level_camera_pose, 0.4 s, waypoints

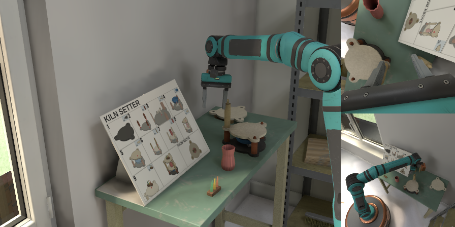R 150 610 1590, -9 98 -16, -100 -8 1, 63. Camera 789, -1 37 93, 100 3 0
R537652648491598484400492501063

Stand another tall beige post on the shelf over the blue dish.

R523662667475580446405489529063
